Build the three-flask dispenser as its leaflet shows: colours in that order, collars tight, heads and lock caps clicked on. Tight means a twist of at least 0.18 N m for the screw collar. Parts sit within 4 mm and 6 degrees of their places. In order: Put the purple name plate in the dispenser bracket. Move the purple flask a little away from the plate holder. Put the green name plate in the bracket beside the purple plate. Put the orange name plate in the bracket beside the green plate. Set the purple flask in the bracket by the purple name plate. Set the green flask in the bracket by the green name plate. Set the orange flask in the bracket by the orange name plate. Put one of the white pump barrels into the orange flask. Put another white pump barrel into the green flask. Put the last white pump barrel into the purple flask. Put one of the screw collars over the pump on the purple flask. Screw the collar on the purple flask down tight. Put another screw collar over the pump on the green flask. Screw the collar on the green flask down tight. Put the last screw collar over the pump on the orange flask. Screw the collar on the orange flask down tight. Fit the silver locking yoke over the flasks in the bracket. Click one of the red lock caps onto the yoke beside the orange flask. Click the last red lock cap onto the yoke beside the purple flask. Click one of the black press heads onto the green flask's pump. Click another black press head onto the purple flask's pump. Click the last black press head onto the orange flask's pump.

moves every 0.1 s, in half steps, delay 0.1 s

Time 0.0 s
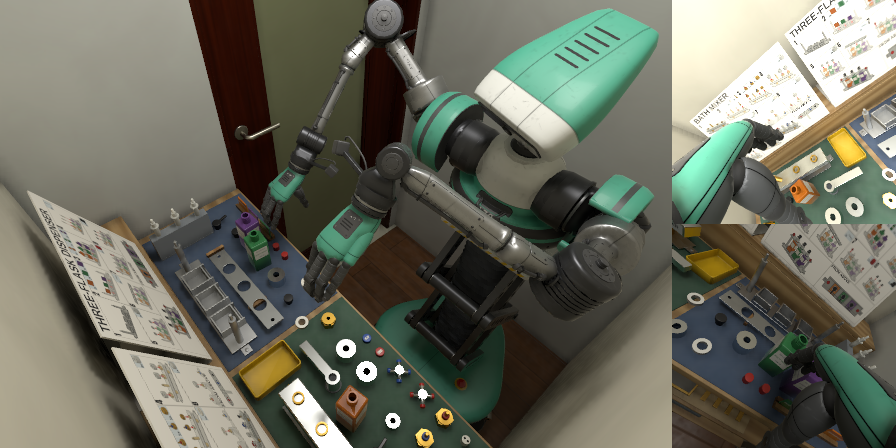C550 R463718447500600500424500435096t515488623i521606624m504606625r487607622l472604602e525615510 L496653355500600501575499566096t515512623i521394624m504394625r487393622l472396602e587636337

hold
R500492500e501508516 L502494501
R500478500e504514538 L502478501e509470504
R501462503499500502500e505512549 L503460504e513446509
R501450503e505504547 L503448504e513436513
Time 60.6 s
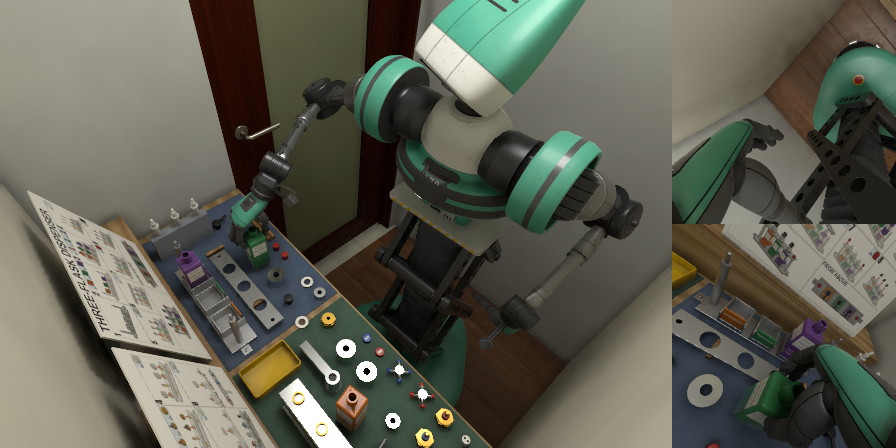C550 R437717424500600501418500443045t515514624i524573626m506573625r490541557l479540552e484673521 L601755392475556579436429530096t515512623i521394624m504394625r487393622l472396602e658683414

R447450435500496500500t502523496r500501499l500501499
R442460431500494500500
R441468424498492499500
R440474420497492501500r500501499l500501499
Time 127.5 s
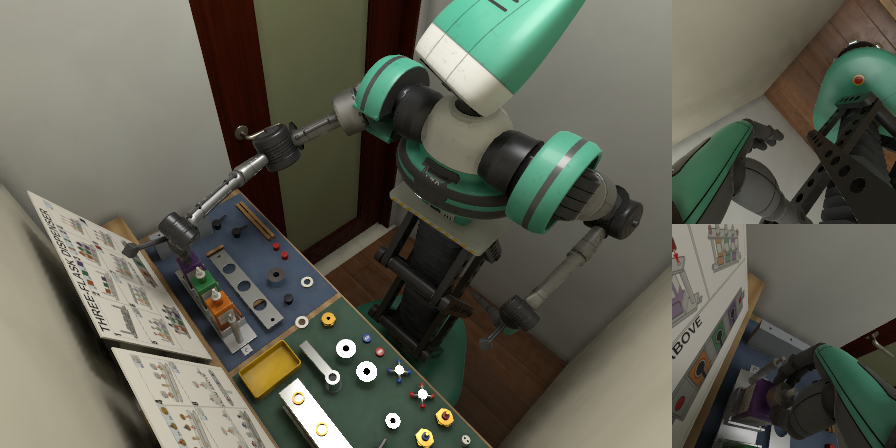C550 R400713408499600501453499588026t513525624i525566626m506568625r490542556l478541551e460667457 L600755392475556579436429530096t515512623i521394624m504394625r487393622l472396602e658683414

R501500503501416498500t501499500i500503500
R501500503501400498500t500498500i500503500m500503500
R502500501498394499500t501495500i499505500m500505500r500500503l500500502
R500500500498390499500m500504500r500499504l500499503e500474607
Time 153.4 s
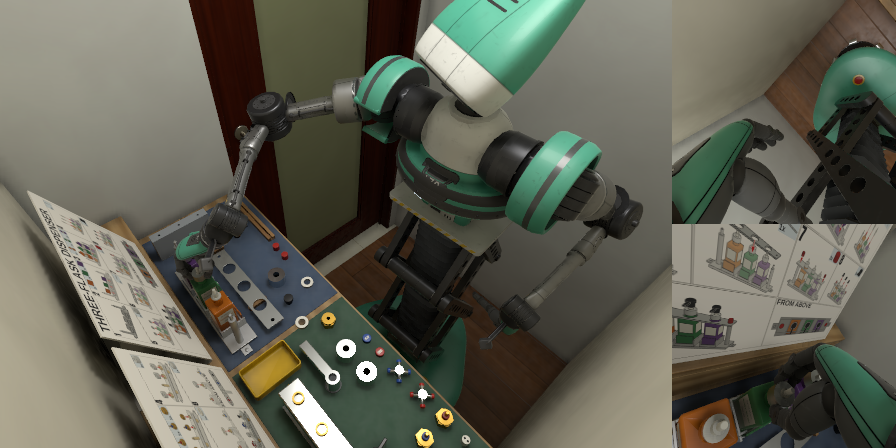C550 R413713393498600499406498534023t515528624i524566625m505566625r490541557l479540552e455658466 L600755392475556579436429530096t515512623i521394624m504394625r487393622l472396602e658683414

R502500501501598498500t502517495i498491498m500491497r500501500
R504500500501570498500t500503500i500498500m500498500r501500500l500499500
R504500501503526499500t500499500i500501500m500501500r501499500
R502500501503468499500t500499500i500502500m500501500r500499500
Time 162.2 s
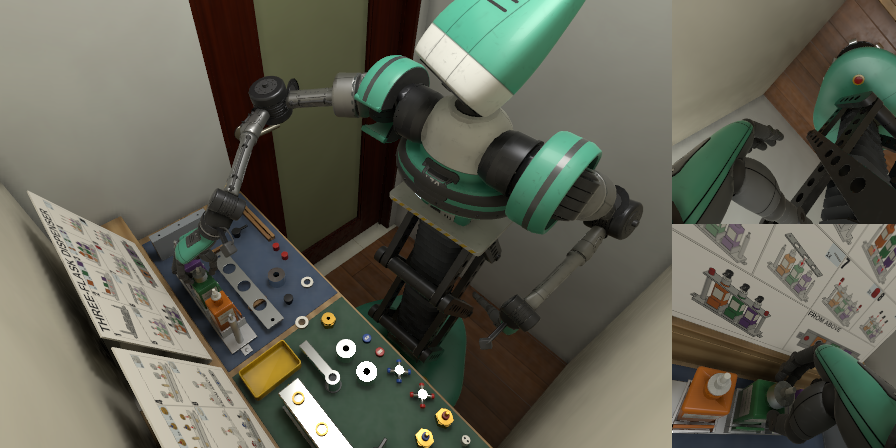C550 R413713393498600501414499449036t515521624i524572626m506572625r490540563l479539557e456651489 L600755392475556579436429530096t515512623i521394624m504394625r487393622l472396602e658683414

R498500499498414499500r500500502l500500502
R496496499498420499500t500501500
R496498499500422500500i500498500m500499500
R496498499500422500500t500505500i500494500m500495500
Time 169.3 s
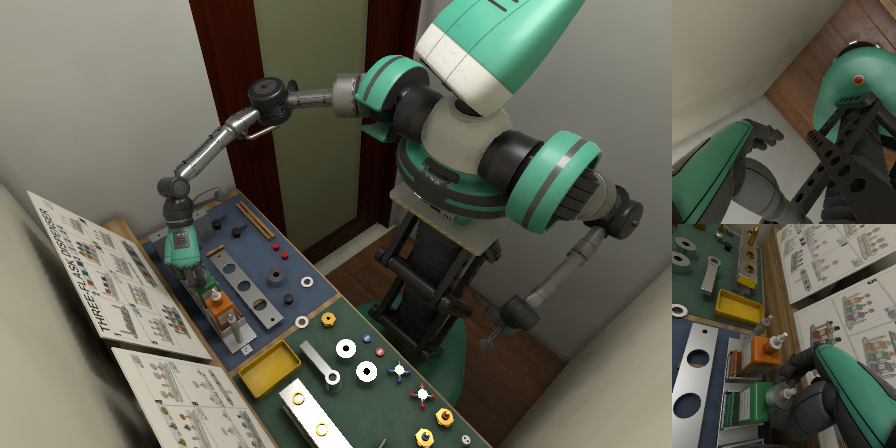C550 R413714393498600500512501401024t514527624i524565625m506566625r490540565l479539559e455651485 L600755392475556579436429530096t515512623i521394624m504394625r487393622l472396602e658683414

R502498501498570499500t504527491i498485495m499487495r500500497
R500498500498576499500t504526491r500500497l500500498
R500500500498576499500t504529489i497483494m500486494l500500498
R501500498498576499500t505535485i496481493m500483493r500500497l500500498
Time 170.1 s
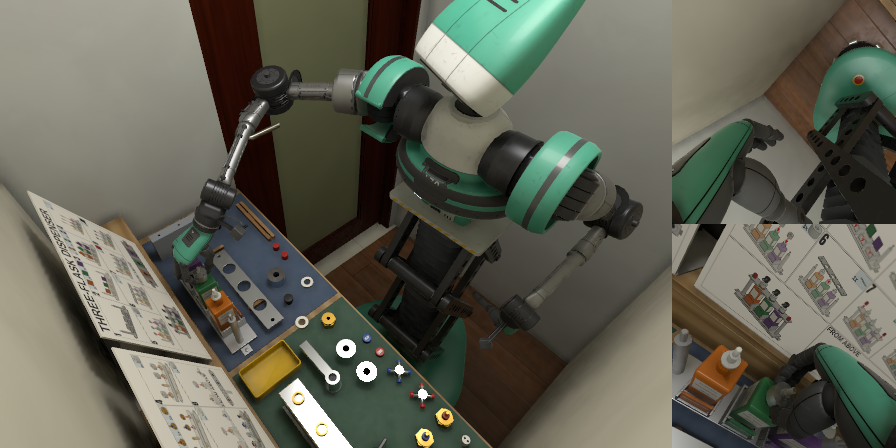C550 R413714393498600500417498445023t514527624i523565625m506565625r491540558l479541553e455648489 L600755392475556579436429530096t515512623i521394624m504394625r487393622l472396602e658683414

R500500500500558500500
R501500498500554500500r499501499l500501499
R500500500500554500500
R500500500500556500500
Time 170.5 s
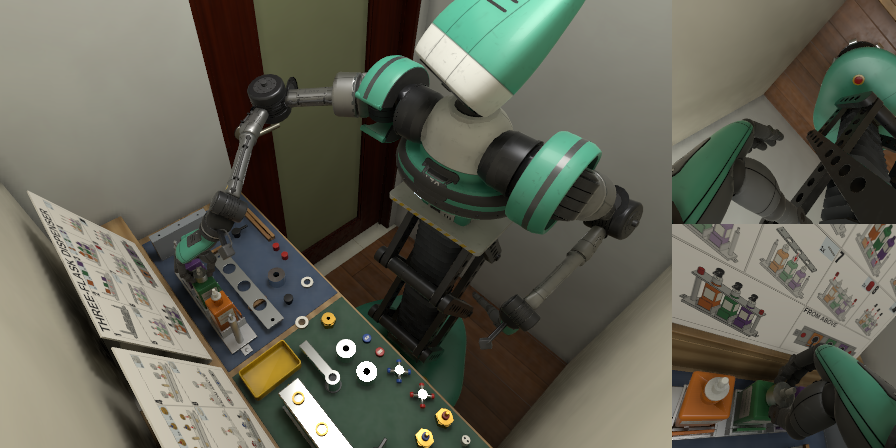C550 R413714393498600500401498489023t515528624i523566626m506565625r490542556l478542552e454651481 L600755392475556579436429530096t515512623i521394624m504394625r487393622l472396602e658683414

R501500498500554500500t505534486r500502499l500500499
R501500498501554498500e497502450
R503500499501554498500
R503498499500554500500
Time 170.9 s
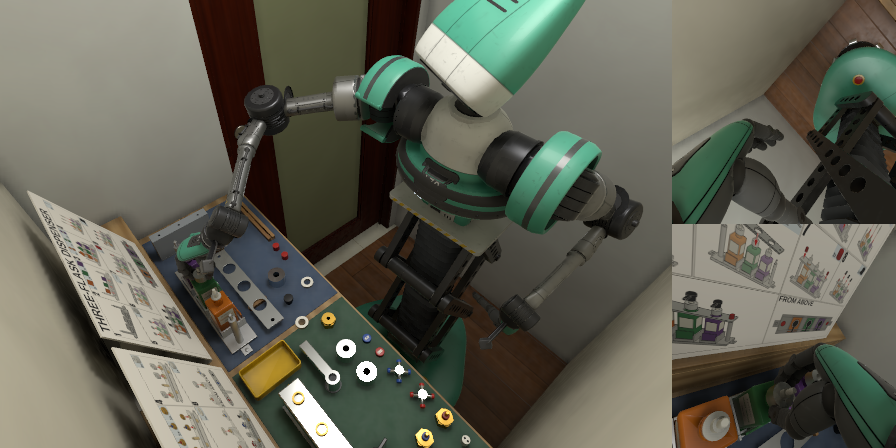C550 R413714393498600500404498529023t514528624i523565626m506565625r490543556l478542551e454652471 L600755392475556579436429530096t515512623i521394624m504394625r487393622l472396602e658683414

R501500498500554500500t506535484i497479492
R500500500500554500500m499482492
R502500501500542500500t509535485
R500498500500490500500
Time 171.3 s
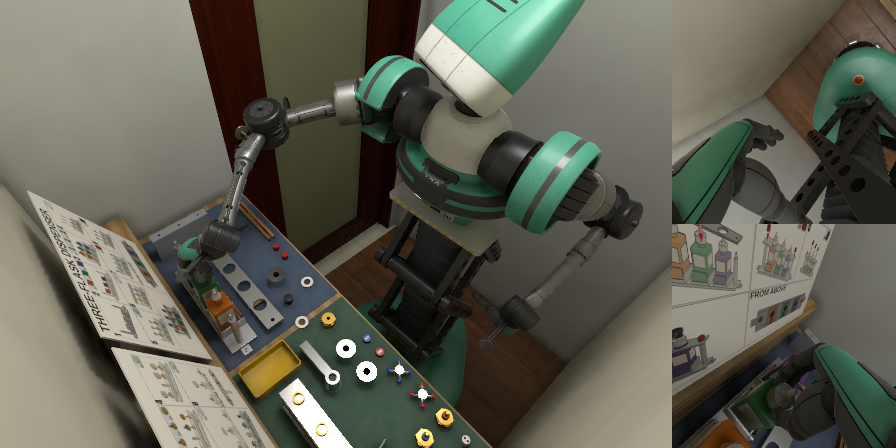C550 R413714393497600500418498557022t509528623i523564625m506566625r490543556l478542551e455654461 L600755392475556579436429530096t515512623i521394624m504394625r487393622l472396602e658683414

Rt514536485
R501498503
hold
R500500500500502500500
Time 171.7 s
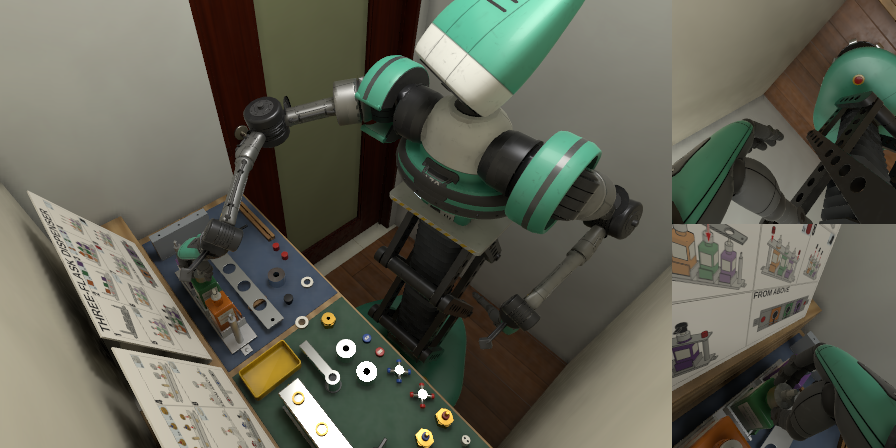C550 R413714393498600500412498547023t512527624i523564625m506565625r490543556l478542551e454654464 L600755392475556579436429530096t515512623i521394624m504394625r487393622l472396602e658683414

R500500500500504500500
R502498501500512500500
R502498501500518500500t512537484
R502498501500514500500
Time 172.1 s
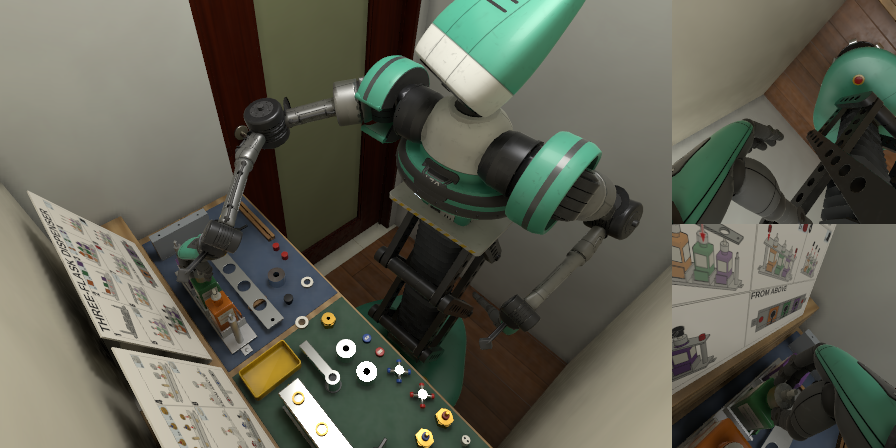C550 R413714393497600500416498554023t511527624i524564625m506565625r490543556l478542551e455654462 L600755392475556579436429530096t515512623i521394624m504394625r487393622l472396602e658683414

hold
R502498501t514537484
hold
Rt512529489i498485495m499486494
R502500501500494500500t504510498i499495499m500495499
R502502501500486500500t500499500i500501500m500501500
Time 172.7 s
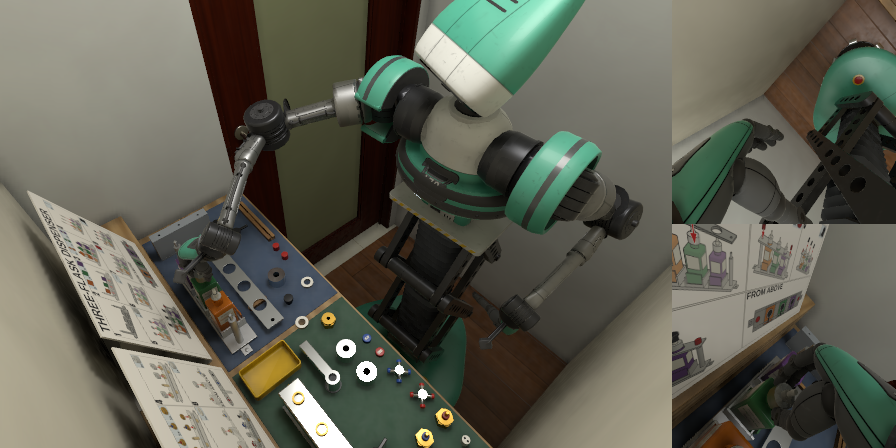C550 R413714393497600500416498554023t511527624i524564625m506565625r490543556l478542551e455654462 L600755392475556579436429530096t515512623i521394624m504394625r487393622l472396602e658683414

R500502500500486500500i499501500m500501500
R500502500500490500500t500498500i499502500m500502500
Rt500498500i499502500m500502500
R500500500498496499500t501494500i500505500m500505500r500499501l500499501
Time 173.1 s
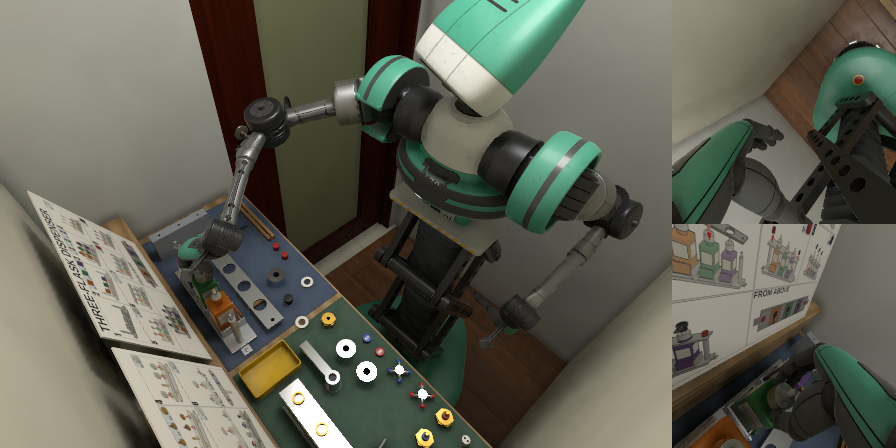C550 R413714393497600500411497546028t511524624i524567626m506568625r490543556l478542551e454654465 L601755392475556579436429530096t515512623i521394624m504394625r487393622l472396602e658683414

R500498500498496499500t502492500i500510500m500509500r500499502
R500494500500496500500t503495500i500508500m500507500r500498506l501498505
R500478500500504500500t503498500i500504500m500503500r500499504l501499504
R500460500500512500500r500499507e497482490
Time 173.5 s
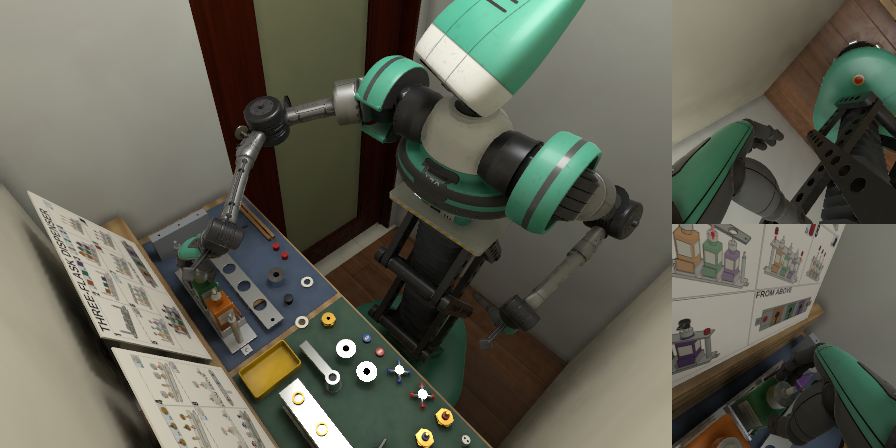C550 R413713393498600500410498544043t513518624i523576626m506576625r490541560l478540554e454654465 L600755392475556579436429530096t515512623i521394624m504394625r487393622l472396602e658683414

R501450498500516500500r500499505l500500502e497478484
R504450500501514498500
R513458499501502498500l500500502
R525472497502484501500r500500501
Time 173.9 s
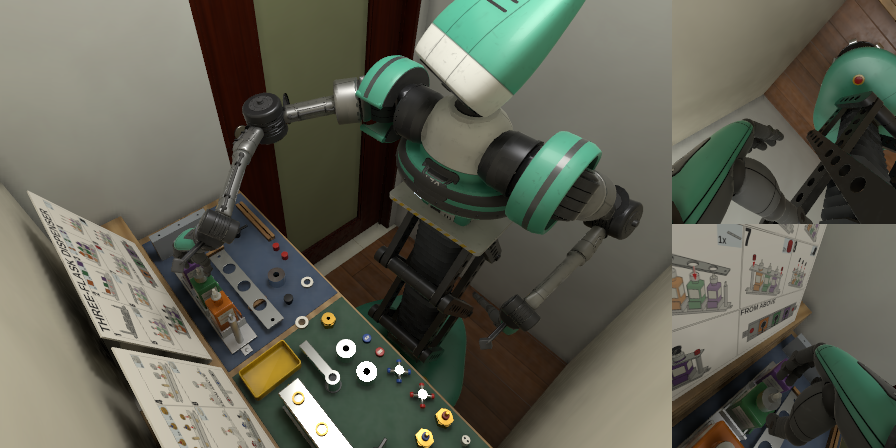C550 R414703393498600500415498553043t514518624i523576626m506576625r490540565l478539557e454650464 L600755392475556579436429530096t515512623i521394624m504394625r487393622l472396602e658683414

R534482496502472501500l500500502
R538488495500466500500
R536492494500464500500
R534496496500462500500l501500501
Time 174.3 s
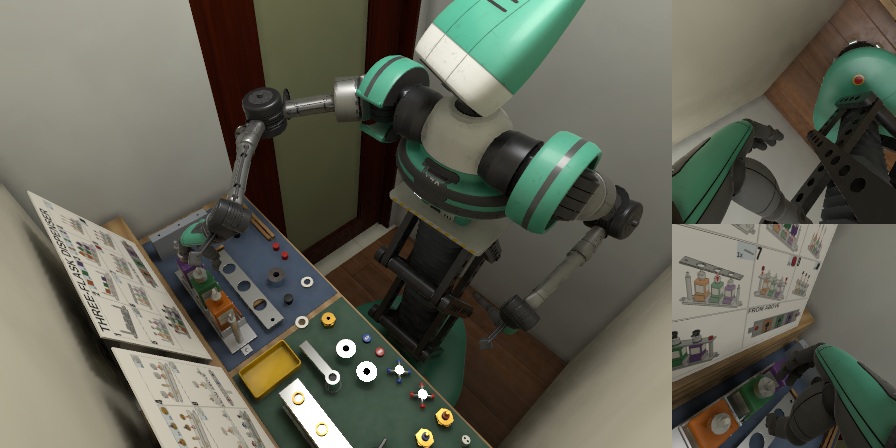C550 R421699392498600500406498534043t514518624i524576626m506576625r490540566l478539559e453649469 L600755392475556579436429530096t515512623i521394624m504394625r487393622l472396602e658683414

R530498494501462498500
R529496496501464498500e500490530
R529496496500464500500e500490528
R527496495500462500500e501494530
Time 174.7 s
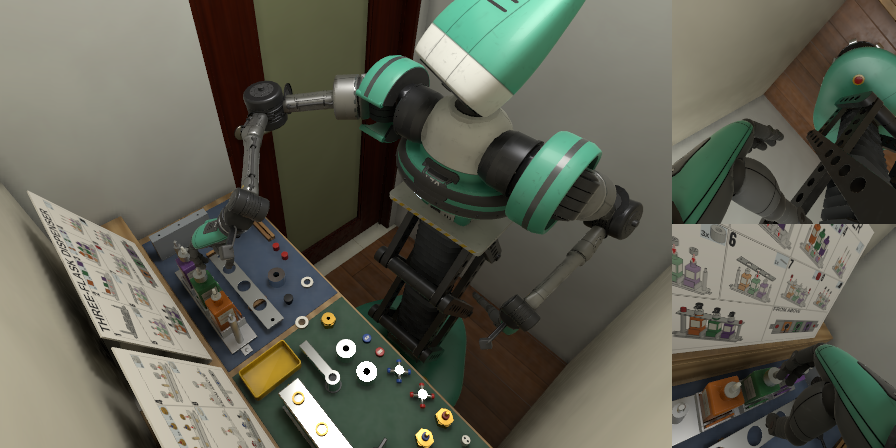C550 R427699391498600500400498507043t514518624i524576626m506576625r490540566l479539559e453647476 L600755392475556579436429530096t515512623i521394624m504394625r487393622l472396602e658683414

R527498495500462500500e502496529
R527498495500464500500
R525498497498464499500
R525498497499464497500
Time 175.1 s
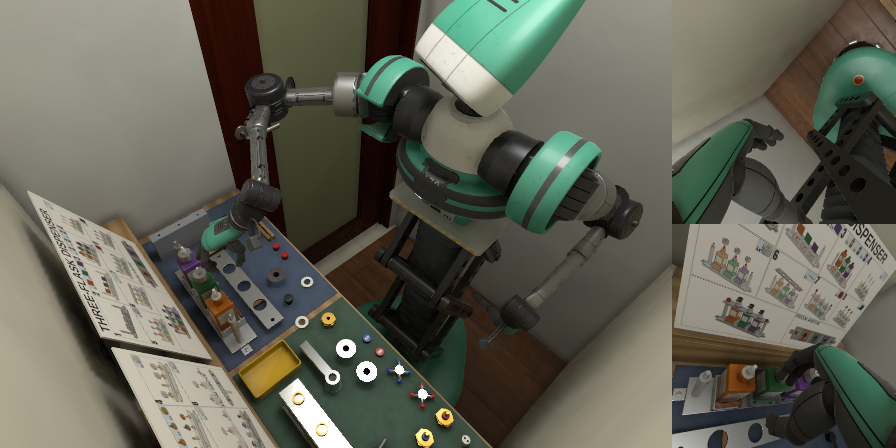C550 R433698389498600500402498479043t514518624i524576626m506576625r490540566l479539559e454647482 L600755392475556579436429530096t515512623i521394624m504394625r487393622l472396602e658683414

R525498497501464498500
R525498497500462500500
R525498497500462500500
R525498497500464500500
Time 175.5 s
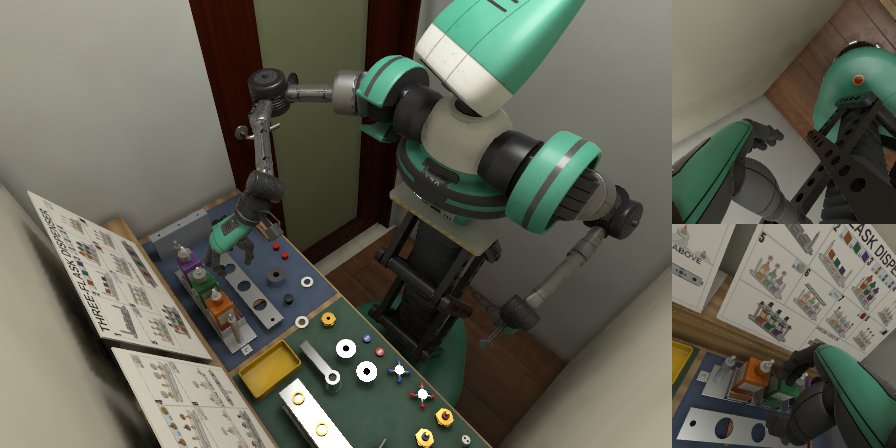C550 R439698389498600500412498453043t514518624i524576626m506576625r490540566l479539559e455647487 L600755392475556579436429530096t515512623i521394624m504394625r487393622l472396602e658683414

R525498497500464500500
R525500497501464498500
R523500496501464498500
R526498495498464499500
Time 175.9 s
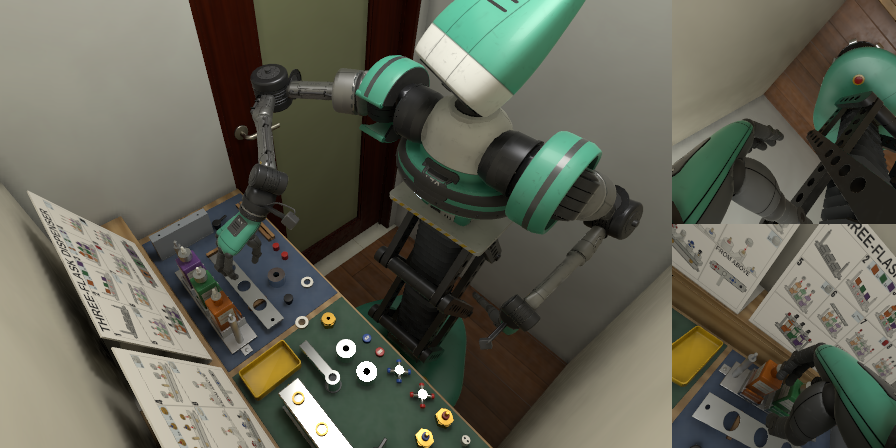C550 R444698388499600500428499431043t514518624i524576626m506576625r490540566l479539559e456646491 L600755392475556579436429530096t515512623i521394624m504394625r487393622l472396602e658683414

R525498497498462499500
R525498497500462500500e503488510
R525498497500464500500e502492505
R526498495500464500500e502496507
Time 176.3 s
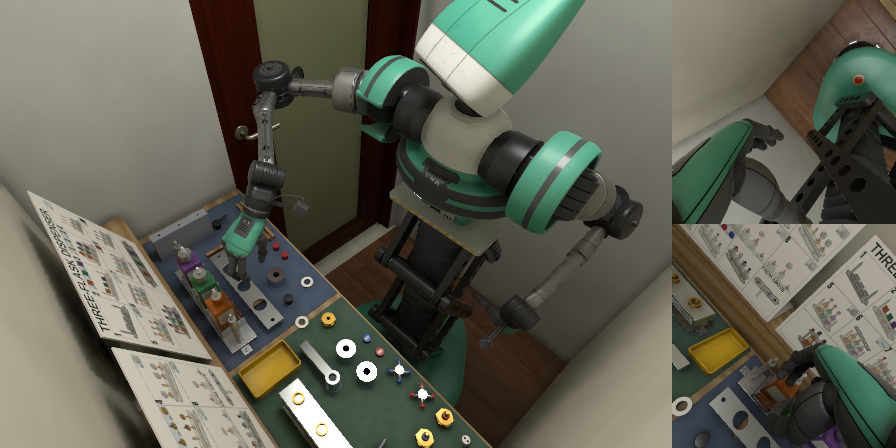C550 R449698387499600500450499414043t514518624i524576626m506576625r490540566l479539559e457645494 L600755392475556579436429530096t515512623i521394624m504394625r487393622l472396602e658683414

R527498495500464500500
R527498495500464500500
R529498496501462498500
R529500496501462498500
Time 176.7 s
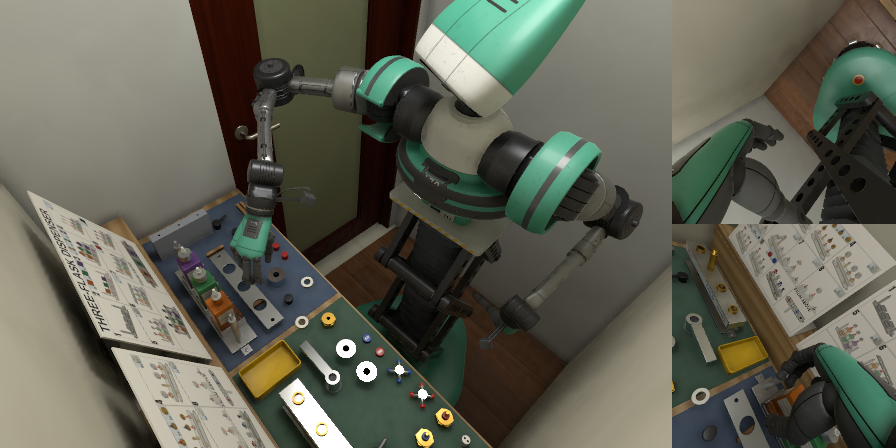C550 R455698386499600500475499403043t514518624i524576626m506576625r490540566l479539559e457645494 L600755392475556579436429530096t515512623i521394624m504394625r487393622l472396602e658683414

R532500495500464500500
R534498494500464500500
R539498493501464498500
R539498493501466498500
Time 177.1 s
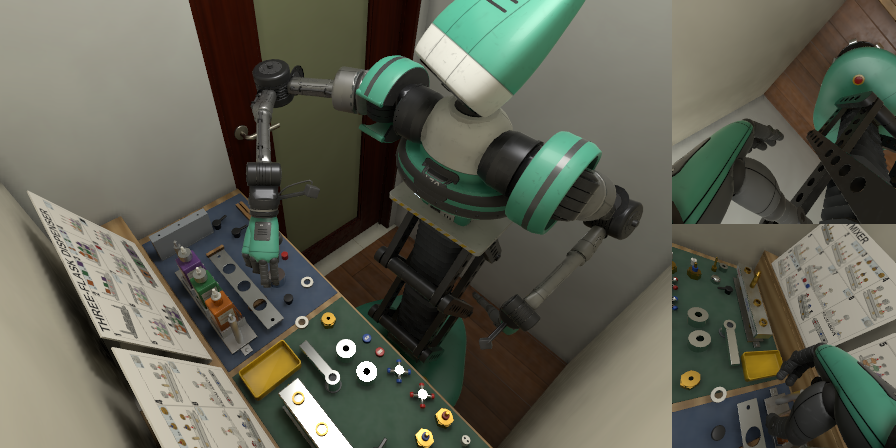C550 R464697384499600500505500400043t514518624i524576626m506576625r490540566l479539559e456645492 L600755392475556579436429530096t515512623i521394624m504394625r487393622l472396602e658683414

R532500495500472500500
R525500497500482500500
R513500499500490500500
hold
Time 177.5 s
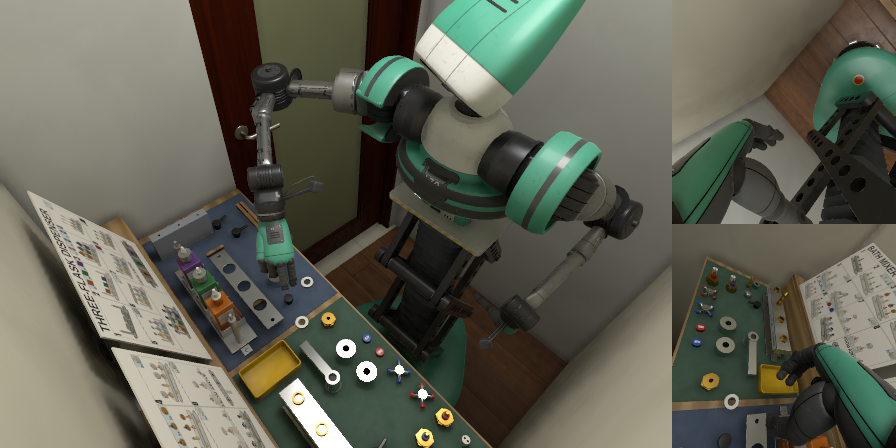C550 R469697383499600500520500402043t514518624i524576626m506576625r490540566l479539559e456646490 L600755392475556579436429530096t515512623i521394624m504394625r487393622l472396602e658683414

hold
hold
B500500501
B501501504
B501502507
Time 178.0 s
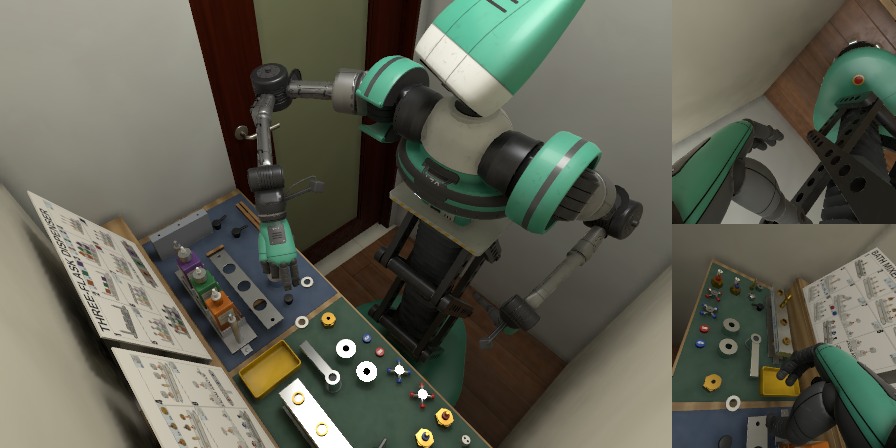C550 R469697383499600500521500402043t514518624i524576626m506576625r490540566l479539559e455646490 L601755392475556579436429530096t515512623i521394624m504394625r487393622l472396602e658683414

B501503510
B501504512
B502505513
B503505514
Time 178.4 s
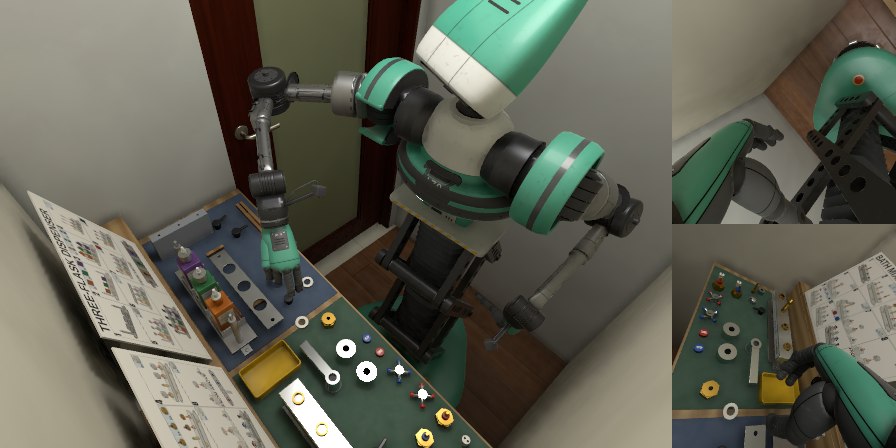C550 R472697377499600500525500403043t514518624i524576626m506576625r490540566l479539559e454646484 L603755391472556578435429527096t515512623i521394624m504394625r487393622l472396602e659683416

B503505516
B502505517
B502506517
B502505517
